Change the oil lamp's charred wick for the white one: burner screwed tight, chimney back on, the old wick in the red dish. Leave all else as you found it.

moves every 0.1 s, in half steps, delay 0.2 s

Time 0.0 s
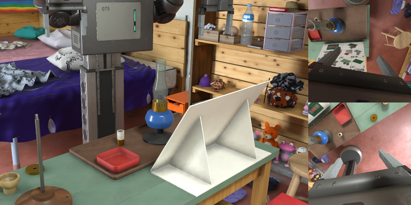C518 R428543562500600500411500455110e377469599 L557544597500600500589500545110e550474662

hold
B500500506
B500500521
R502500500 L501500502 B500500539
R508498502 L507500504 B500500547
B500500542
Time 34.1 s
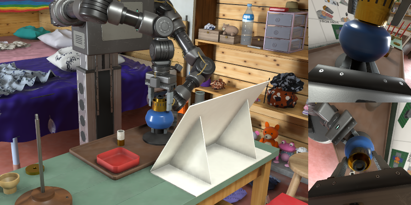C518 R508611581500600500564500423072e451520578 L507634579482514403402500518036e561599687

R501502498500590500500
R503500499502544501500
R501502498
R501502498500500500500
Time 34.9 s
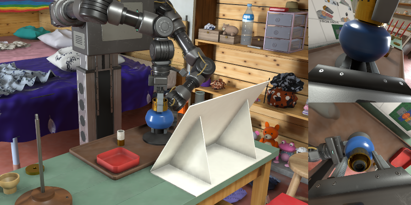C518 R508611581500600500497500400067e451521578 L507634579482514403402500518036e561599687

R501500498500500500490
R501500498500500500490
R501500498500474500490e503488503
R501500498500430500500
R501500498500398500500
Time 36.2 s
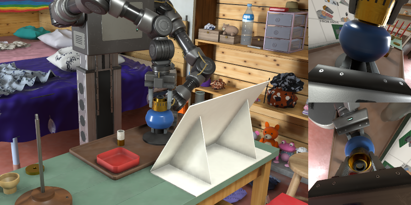C518 R508611581500600501600500498057e454510582 L507634579482514403402500518036e561599687

R501498498500386500500e500500500
R501498498500386500500e500500500
R501498498498388499500e502500501
R503496499498386499500e500500500
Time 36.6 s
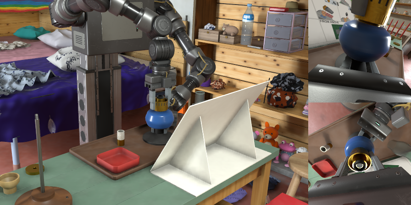C518 R508611581500600501569500573057e454510583 L507634579482514403402500518036e561599687

R503496499498386499500
R503496499498386499500e503494503
R503496499498386499500e502500501
R503496499498386499500e500500500
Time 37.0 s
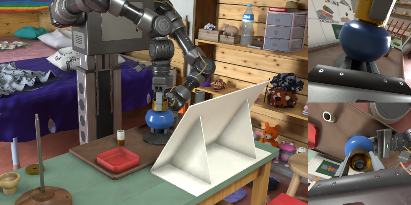C518 R508611581500600501492499600057e454509583 L507634579482514403402500518036e561599687

R503496499500386500500e498500499
R503496499500386500500e500500500
R503496499500386500500e499494502
R503496499500410500500
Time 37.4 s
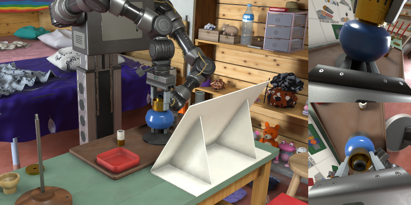C518 R508611581500600500421500561057e454510583 L507634579482514403402500518036e561599687

R503496499500454500500
hold
hold
hold
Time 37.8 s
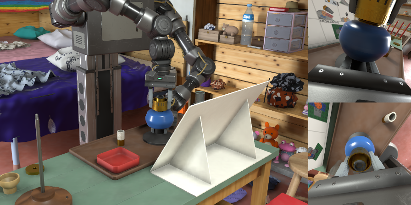C518 R508611581500600500401500514057e454509583 L507634579482514403402500518036e561599687

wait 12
R500496500500500500515
hold
hold
hold
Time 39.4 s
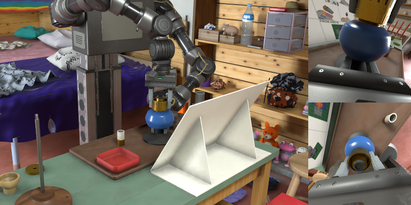C518 R508610581500600500401500514072e454508583 L507634579482514403402500518036e561599687

R500502500500514500500
R501502498500556500500
R501502498500596500500
R503502499500612500500
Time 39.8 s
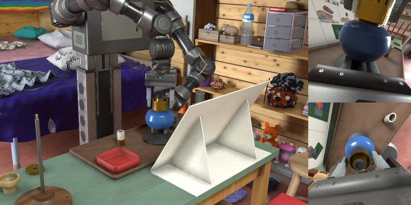C518 R508610581500600500405500531072e453510583 L507634579482514403402500518036e561599687

R502500501500612500500
R500500500500614500500
R500502500500614500500
R501502498500614500500
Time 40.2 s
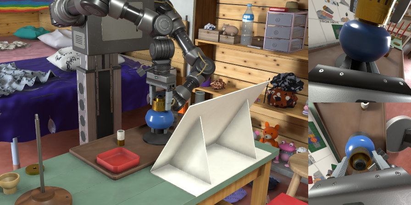C518 R508610581500600500449500586072e452515580 L507634579482514403402500518036e561599687

R501502498500612500500
R500500500500612500500e500502500
R502502501500612500500
R503500499500612500500e502500501
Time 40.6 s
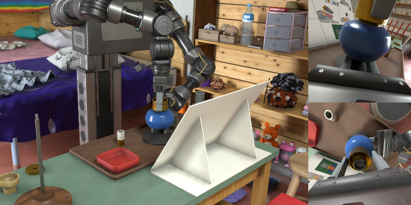C518 R508611581500600500530500595072e451520578 L507634579482514403402500518036e561599687

R501502498500612500500e500498500
R501500498500612500500e501492503
R502502501500614500500e500500500
R502500501500614500500e500500500
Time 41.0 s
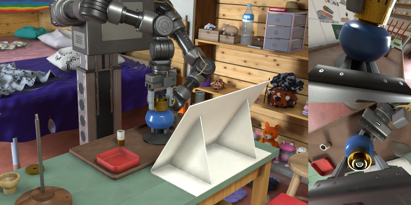C518 R508611581500600500591500542072e451519578 L507634579482514403402500518036e561599687

R501502498500614500500e500500500
R500502500500612500500e500502500
R500502500500612500500e500500500
R500502500502614501500e500502500
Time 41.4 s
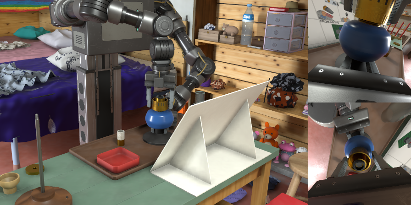C518 R508611581500600500592500461072e451520578 L507634579482514403402500518036e561599687

R503500499502614501500e500500500
R503502499500612500500e500500500
R501502498500600500500
R500500500500560500500e500500500
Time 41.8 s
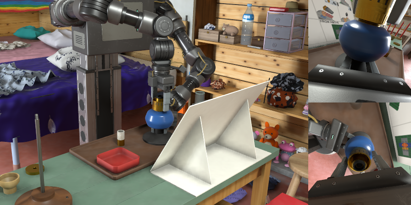C518 R508611581500600500533500406072e451520579 L507634579482514403402500518036e561599687

hold
hold
R500500500500500500460
R501502498500500500460
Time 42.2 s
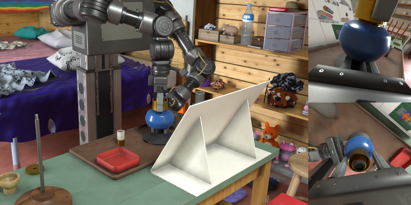C518 R508611581500600500497500400072e451520578 L507634579482514403402500518036e561599687

R501502498500500500460
R502500501500500500460
R501500496500500500490
R501500496500500500490
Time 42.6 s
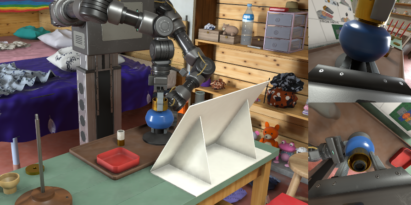C518 R508611581500600500497500400057e451520578 L507634579482514403402500518036e561599687

R501500498500486500490
R501500498498444499500
R501500498498406499500
R501500498498390499500
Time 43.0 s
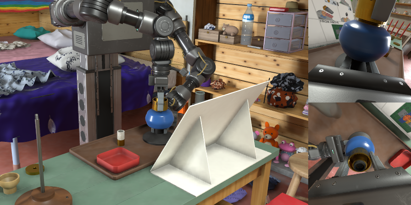C518 R508611581500600501523501403057e451519579 L507634579482514403402500518036e561599687

R501500498498384499500e508468512
R501498498498386499500
R501498496498384499500
R501498496498384499500
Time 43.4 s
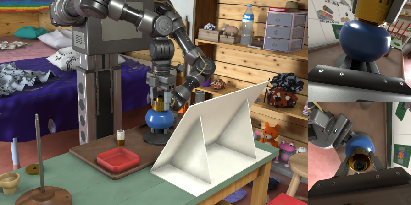C518 R508611581500600500582500442057e452514581 L507634579482514403402500518036e561599687

R501498496498384499500
R501498498498386499500e504490506
R501498498498384499500e501496503
R501498496500386500500e498500499
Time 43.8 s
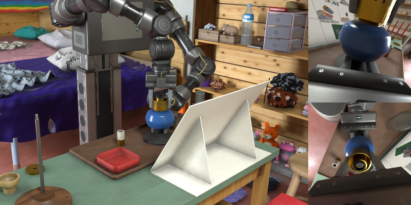C518 R508611581500600500595500532057e454510582 L507634579482514403402500518036e561599687

R501498496500386500500
R501496496500384500500e502500501
R503498499498386499500
R501496498498386499500e500498500
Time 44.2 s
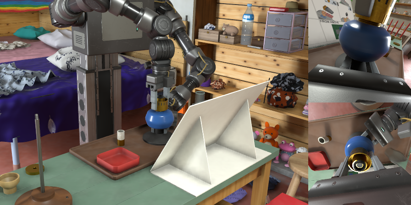C518 R508611581500600501549500587057e454510583 L507634579482514403402499518036e561599687

R503496499498384499500e500500500
R503496499498386499500
R503496499498386499500e499496502
R503496499500386500500
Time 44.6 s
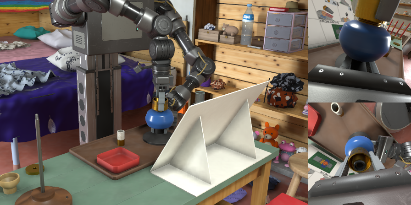C518 R508611581500600500467500595057e454509583 L507634579482514403402500518036e561599687

R503494499500388500500e498498499
R503494499500388500500
R503494499501402498500
R500496500500440500500
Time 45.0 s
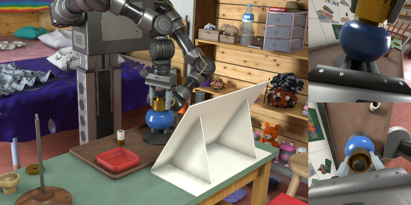C518 R508610581500600500405500531057e454509583 L507634579482514403402500518036e561599687

R500498500
hold
hold
hold
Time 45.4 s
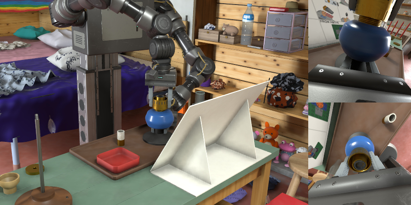C518 R508610581500600500401500514057e455507584 L507634579482514403402500518036e561599687

hold
hold
R499500502
hold
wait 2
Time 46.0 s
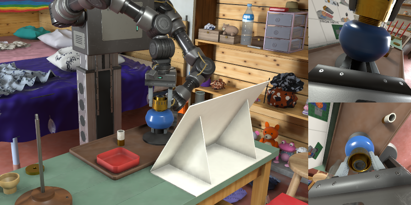C518 R508610581500600500401500514057e455507584 L507634579482514403402500518036e561599687

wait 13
R501484498
R501468498
R500452500
R500442500
R500450500500500500500
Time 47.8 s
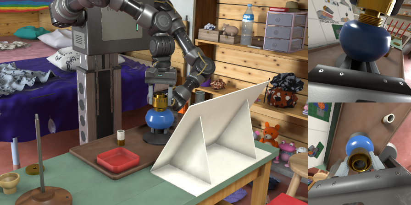C518 R508606581500600500401500514057e453503585 L507634579482514403402500518036e561599687

R502464501
R501482498
R501494498
hold
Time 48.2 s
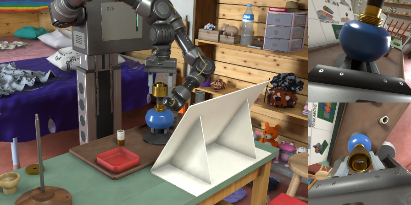C518 R508596581500600500401500514057e451497586 L507634579482514403402500518036e561599687

hold
hold
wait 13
R480502490500504500500
R457504477500508500500
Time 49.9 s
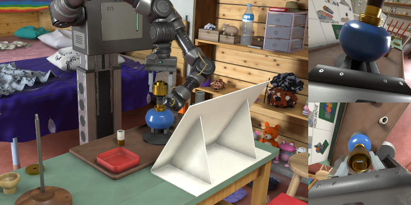C518 R507596581500600500401500514057e452497586 L507634579482514403402500518036e561599687

R430508465500514500500
R416510457500516500500
R408510454500518500500e410514455
R406510454502518501500e409518459
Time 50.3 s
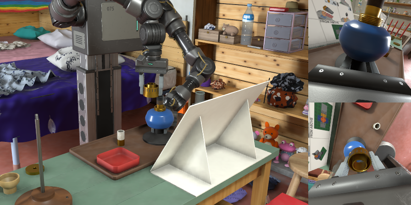C518 R494598574500600500403500523057e440497580 L507634579482514403402500518036e561599687

R406512454502518501500e407522463
R409516453500518500500e410530466
R412530456499516502500
R419544461499512502500e428544477
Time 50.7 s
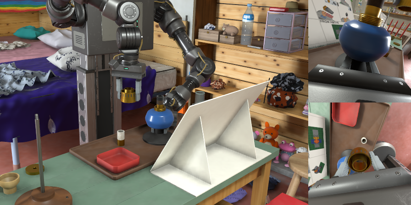C518 R474600565500600500407500536057e419502571 L507634579482514403402500518036e561599687

R429560467500508500500e436558478
R439574470500506500500
R449586472
R455592477
